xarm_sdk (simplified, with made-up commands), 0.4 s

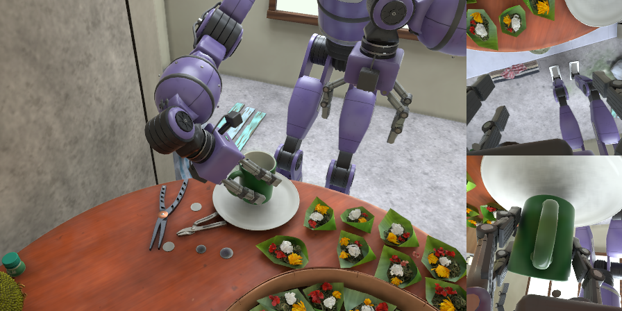R 600 -30 834, -54 48 -69, -66 -75 -1, 76. L 468 140 941, 0 0 -100, 0 -100 0, 128. Camera 1179 188 1403, -70 -33 -64, -43 90 1
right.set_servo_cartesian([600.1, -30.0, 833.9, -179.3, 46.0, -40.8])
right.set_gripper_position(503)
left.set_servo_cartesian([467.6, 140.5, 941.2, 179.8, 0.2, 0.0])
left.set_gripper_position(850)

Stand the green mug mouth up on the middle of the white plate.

right.set_servo_cartesian([599.0, -29.3, 833.9, -179.6, 46.5, -41.5])
right.set_gripper_position(414)
left.set_servo_cartesian([467.3, 140.6, 941.4, 179.8, 0.1, 0.0])
